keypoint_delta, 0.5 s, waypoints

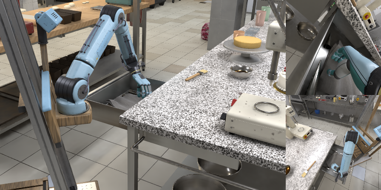R 14 862 1870, -8 98 -16, 78 -4 -62, 40, tips 15 19 124, 21 75 125, 4 75 125, -13 75 122, -28 77 109. Camera 889, 1 42 91, 100 -2 0

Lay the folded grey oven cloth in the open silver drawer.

R488507506496500503503500498t500499500i500500500m500500500r500500500l500500500
